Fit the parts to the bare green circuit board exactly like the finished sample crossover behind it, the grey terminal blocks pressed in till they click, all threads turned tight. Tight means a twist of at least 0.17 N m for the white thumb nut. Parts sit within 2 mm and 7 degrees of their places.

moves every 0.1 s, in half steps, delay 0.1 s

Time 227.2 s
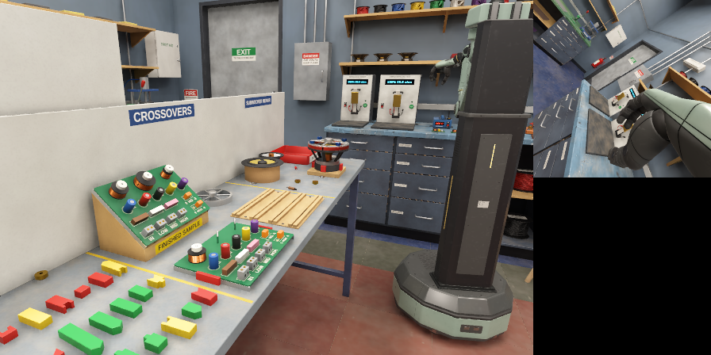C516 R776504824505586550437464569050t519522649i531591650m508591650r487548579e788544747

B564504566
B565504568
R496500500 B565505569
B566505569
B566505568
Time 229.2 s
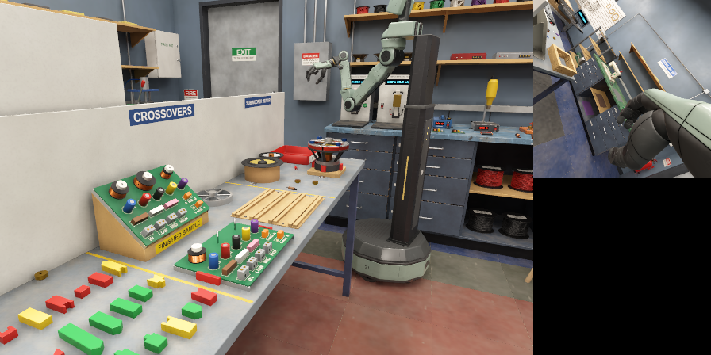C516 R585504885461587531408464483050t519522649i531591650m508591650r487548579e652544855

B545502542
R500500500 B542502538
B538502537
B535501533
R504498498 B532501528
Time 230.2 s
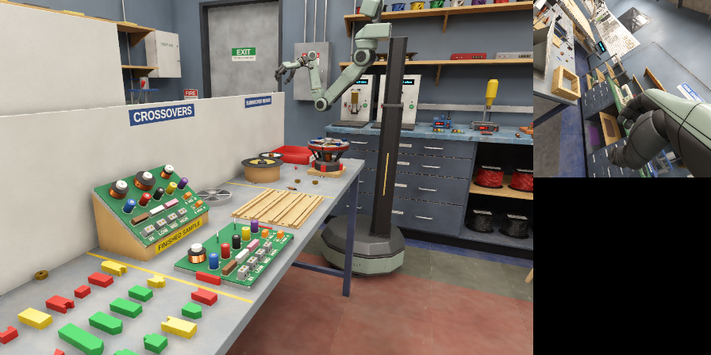C516 R527504864453587518417464456050t519522649i531591650m508591650r487548579e601544856

B511500511
B507500508
hold
hold
hold
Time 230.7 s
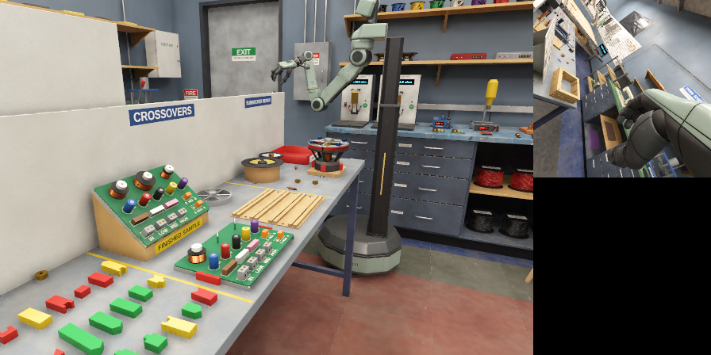C516 R521504862453587517419464454050t519522649i531591650m508591650r487548579e594544856

hold
hold
hold
hold
hold
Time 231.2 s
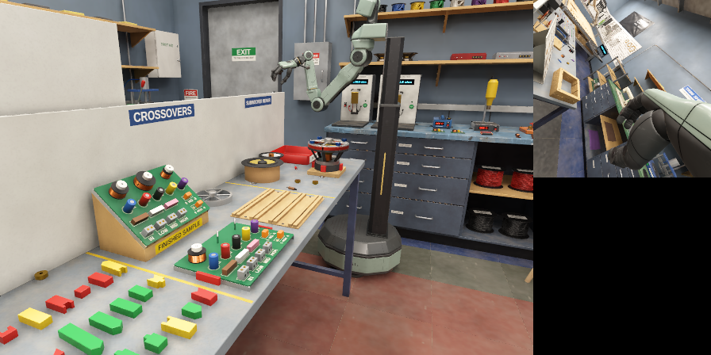C516 R521504862453587516419464454050t519522649i531591650m508591650r487548579e595544855

hold
hold
hold
B501500500
B505500499
B509500497
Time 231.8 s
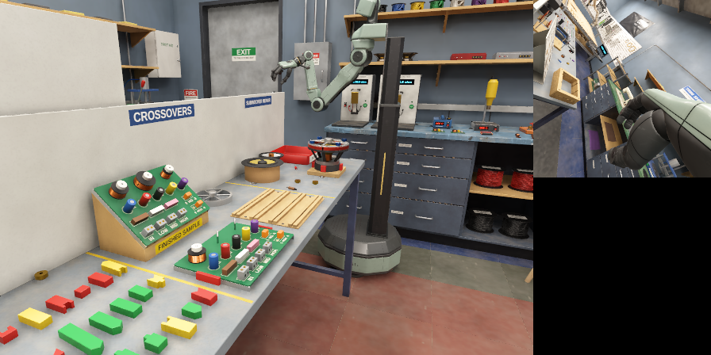C516 R521504862452586516419464454050t519522649i531591650m508591650r487548579e594544855

B514500495
B519500493
B524500491
B527500489
B531499488
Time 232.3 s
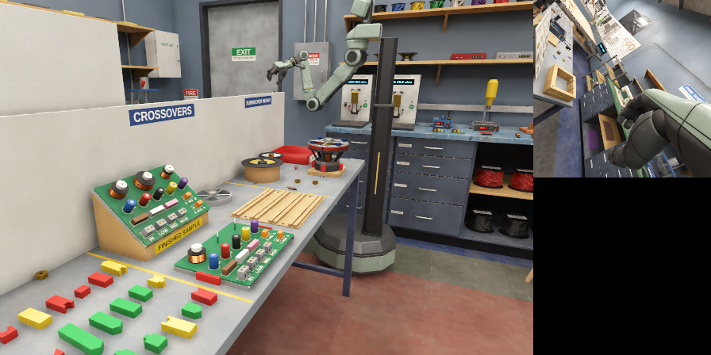C516 R513504867453586517418464455050t519522649i531591650m508591650r487548579e587544859

B536499487
B540499488
B543499488
B546499487
B550499487
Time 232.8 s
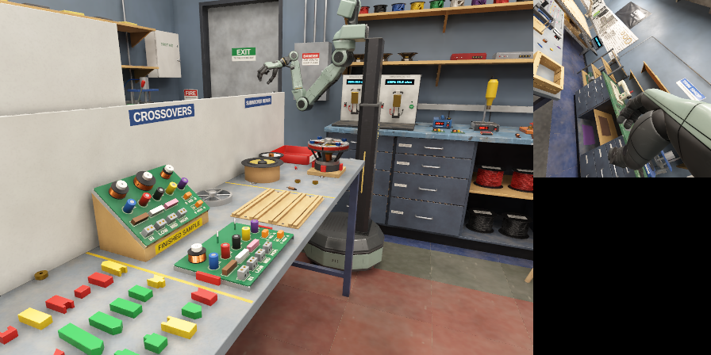C516 R497504879453586519417464458050t519522649i531591650m508591650r487548579e570544869

B553499487
B555499486
B558499485
B560499485
B562499485
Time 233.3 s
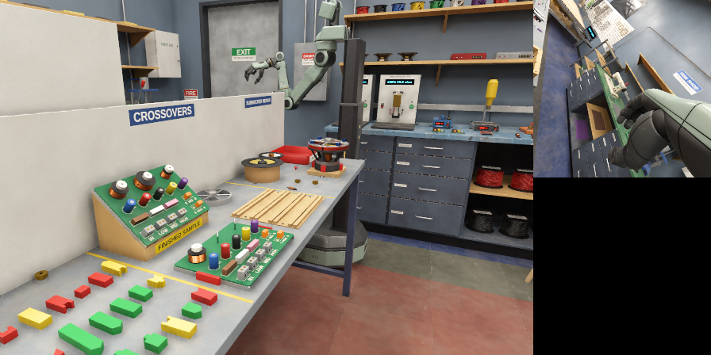C516 R471504901455586522414464463050t519522649i531591650m508591650r487548579e545544885

B563499484
B564498483
B565498483
B566499485
B566499486
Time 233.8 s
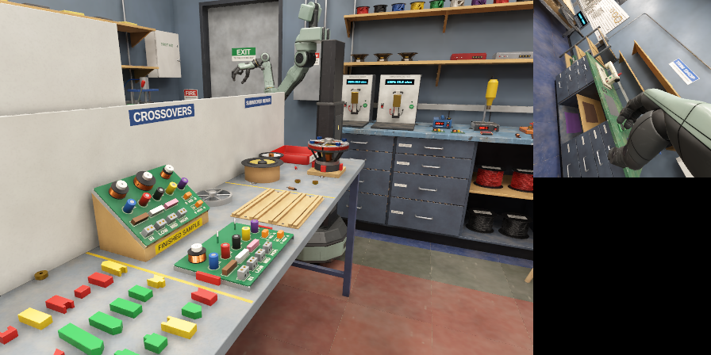C516 R444504927456586525412464469050t519522649i531591650m508591650r487548579e518544906

B566499484
B566499483
B565499483
B564499484
B562499485
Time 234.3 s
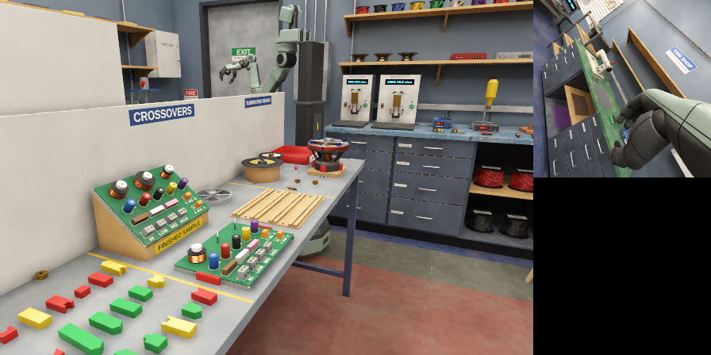C516 R418504954458587527410464475050t519522649i531591650m508591650r487548579e490544928

B560499485
B559499485
B557499486
B553499486
B550499487
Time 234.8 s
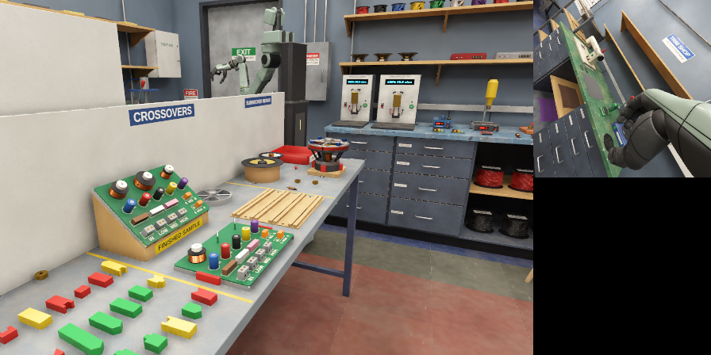C516 R396504980460587530409464480050t519522649i531591650m508591650r487548579e466544951

B548499489
B545499490
B541499490
B537499491
B533499493
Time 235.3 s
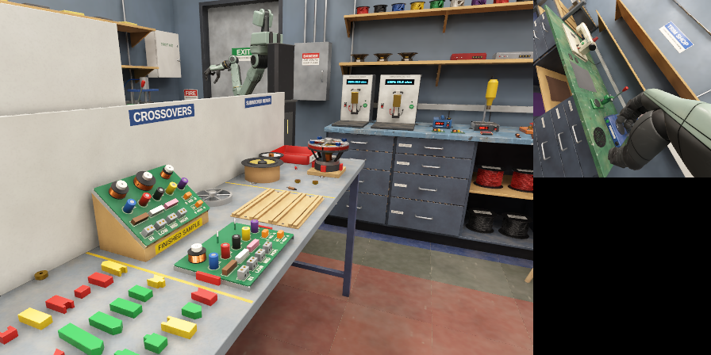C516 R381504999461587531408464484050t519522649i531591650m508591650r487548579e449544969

B528499494
B524500495
B520500497
B516500496
B511500496
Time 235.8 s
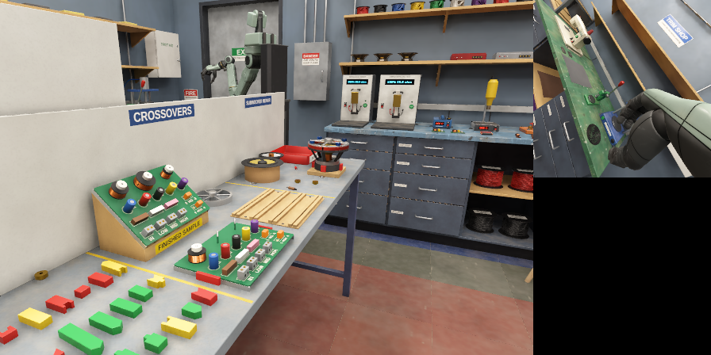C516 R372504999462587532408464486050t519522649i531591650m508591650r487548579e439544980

B506500497
B503500499
B503500502
B505500507
B508500513
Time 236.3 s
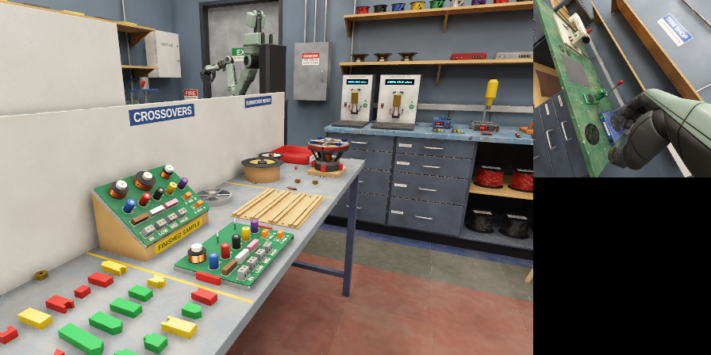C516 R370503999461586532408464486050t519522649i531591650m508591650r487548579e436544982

B512500519
B516500524
B519500529
R498500498 B521500534
R498500498 B524501539
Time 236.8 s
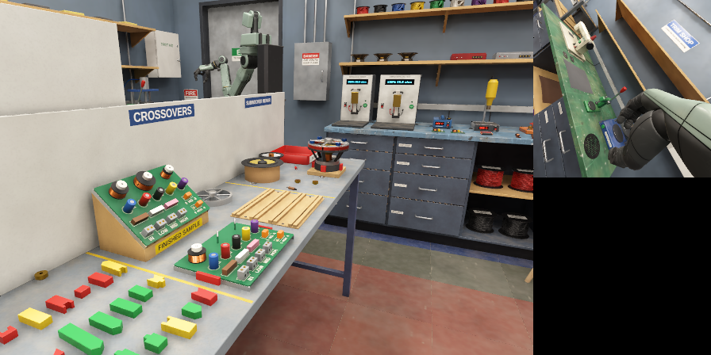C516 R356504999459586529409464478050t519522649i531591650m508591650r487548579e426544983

B527501543
B530501546
B533501550
B535502555
B537502559
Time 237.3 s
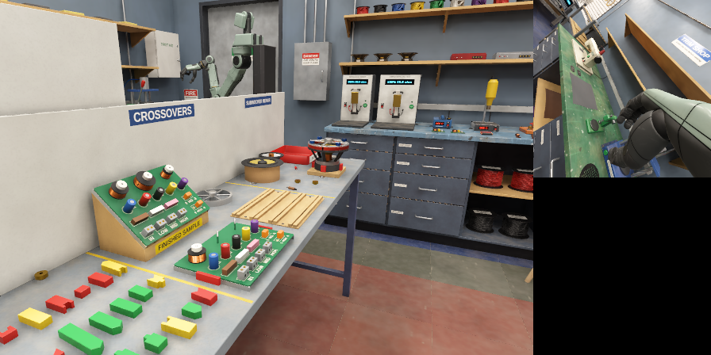C516 R328504994455586522414464463050t519522649i531591650m508591650r487548579e402544980

R498500496 B539502561
B540503562
B542503565
B544503566
B544503567
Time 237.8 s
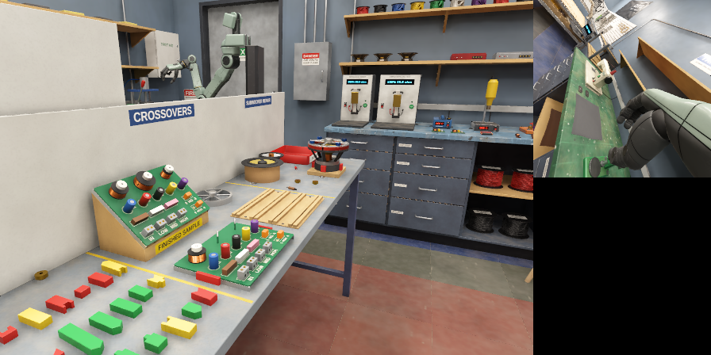C516 R295504966451586510425464444050t519522649i531591650m508591650r487548579e371544970

B545503568
R500500498 B546503568
B546503569
B546504570
B546504569
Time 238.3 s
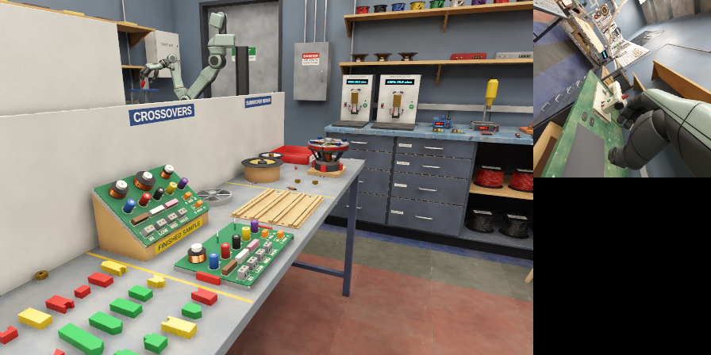C516 R267504926450587497443464426050t519522649i531591650m508591650r487548579e339544950

B545503566
B544503565
B544503566
B543503564
B541503561
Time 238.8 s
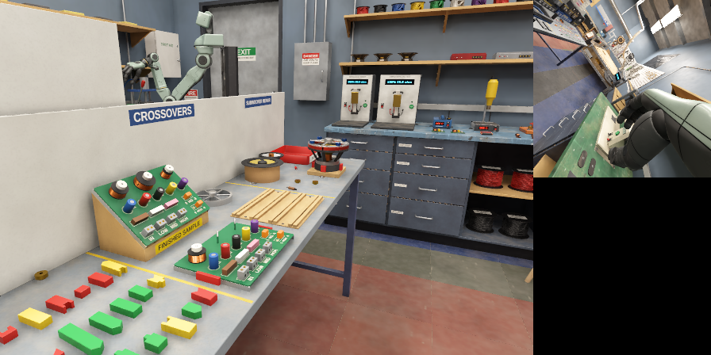C516 R250504881453587484464464414050t519522649i531591650m508591650r487548579e314544923

B539503558
B538503555
B536503552
B533502549
B531502544
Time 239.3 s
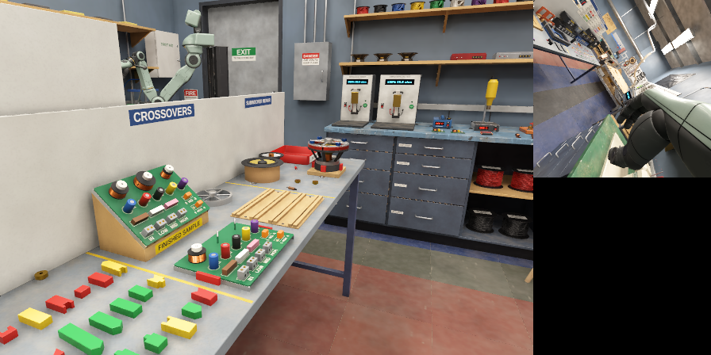C516 R246504840457587474484464408050t519522649i531591650m508591650r487548579e298544895

R502498502 B528502542
B525502538
B523502533
B520501528
R500500502 B517501523
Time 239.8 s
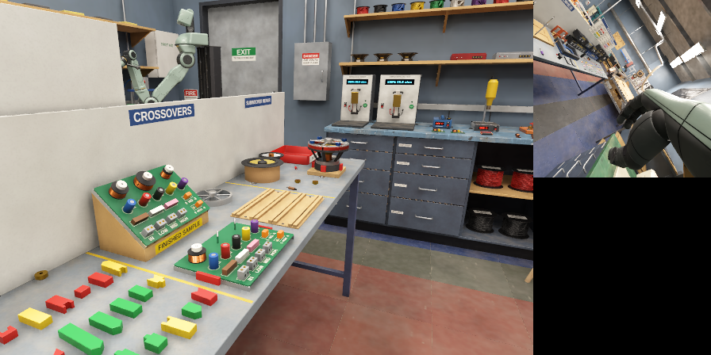C516 R248504814461587468497464407050t519522649i531591650m508591650r487548579e291544873

B513501519
B510501515
R500498504 B507501511
B503501507
hold
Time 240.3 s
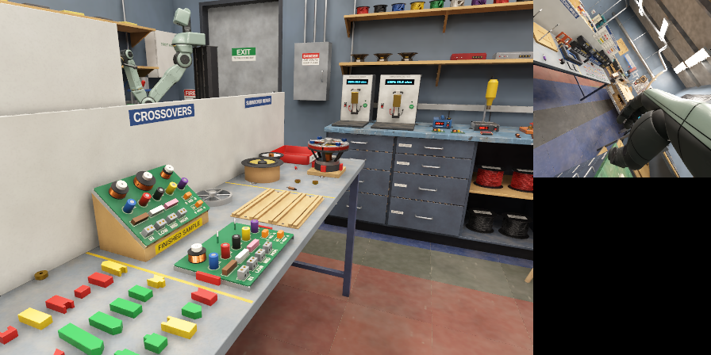C516 R250504801464587465504464407050t519522649i531591650m508591650r487548579e289544864

hold
hold
hold
hold
hold
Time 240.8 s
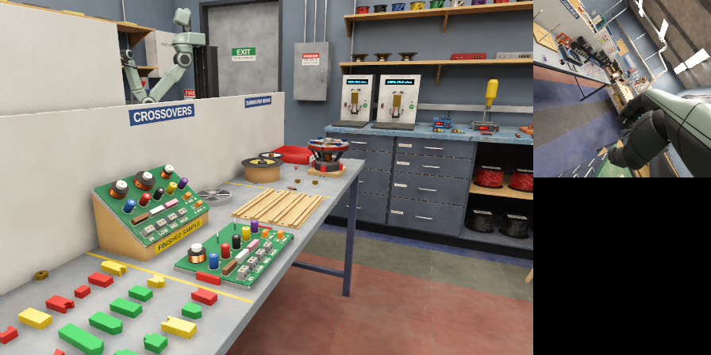C516 R250504801464586465504464407050t519522649i531591650m508591650r487548579e289544863

R500500500
hold
hold
B502500502
B510500508
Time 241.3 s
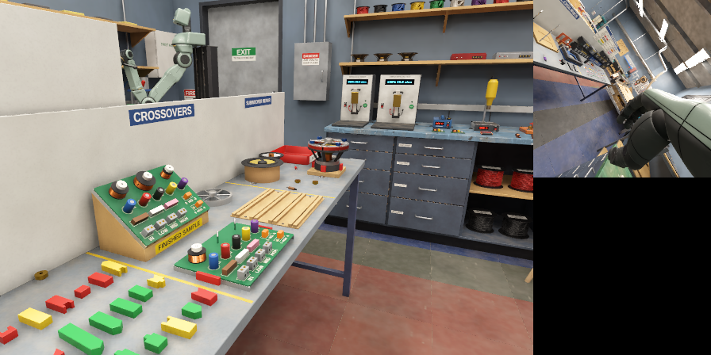C516 R250504801464586465504464407050t519522649i531591650m508591650r487548579e289544863

B521500516
B531500520
B539500524
B547501533
R500500498 B553501539
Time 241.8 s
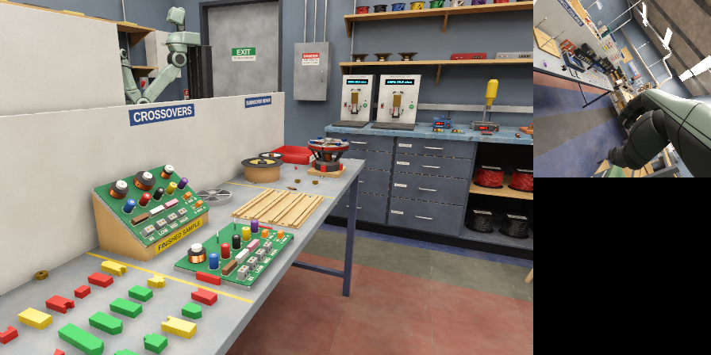C516 R251504779468586462513464408050t519522649i531591650m508591650r487548579e284544848

B556501542
B557501545
B556501546
R502500500 B554501544
B549501542
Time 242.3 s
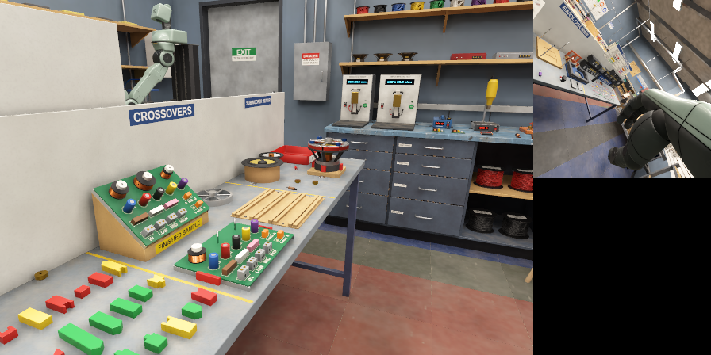C516 R255504738475587457529464411050t519522649i531591650m508591650r487548579e276544812

B543501537
B534500530
B525500522
R500496506 B515500514
R500496508
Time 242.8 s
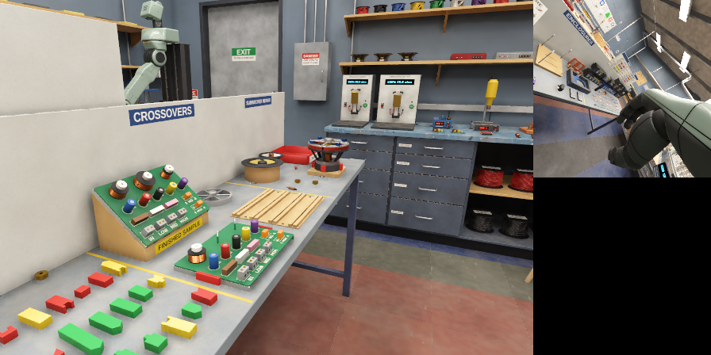C516 R262504712480587454539465415050t519522649i531591650m508591650r487548579e274544785

hold
hold
hold
hold
hold
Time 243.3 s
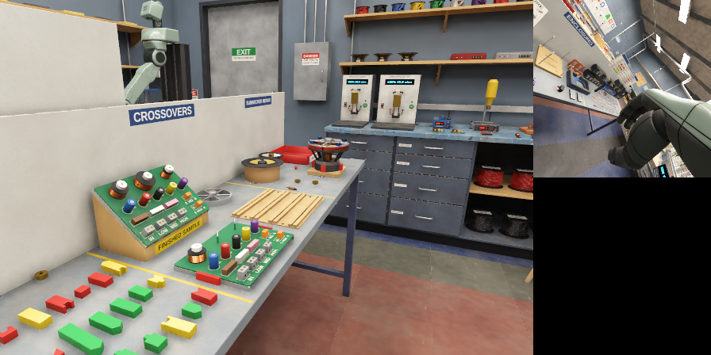C516 R262504712480586454539464415050t519522649i531591650m508591650r487548579e274544784

hold
hold
R510504498t500504500i500497500m500497500
R524514492502500500500t500503500i500499500m500499500
R546528484506498498500t501511498i500495499m500495499r500500499
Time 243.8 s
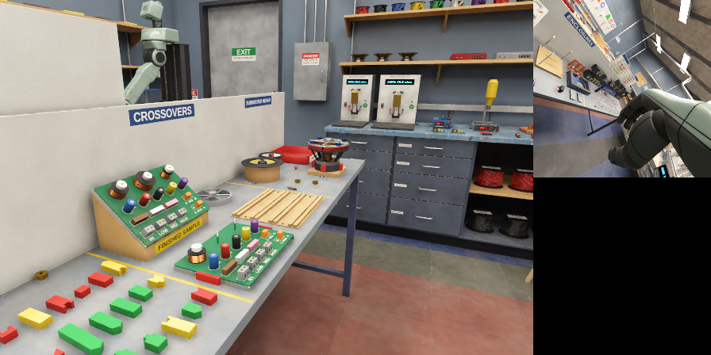C516 R263504712480586454539464415049t519523649i531590650m508590650r487548579e275545784

R566538478508498496500t500502500i500498500m500498500r500500501
R588548474508498496500t500505499i500497499m500497499r500500501
R602558470510498496500t501514497i499493499m500493498r500500498
R608562468510498496500t500498500i500499500m500499500r499500500
R610562466510498496500r500500501
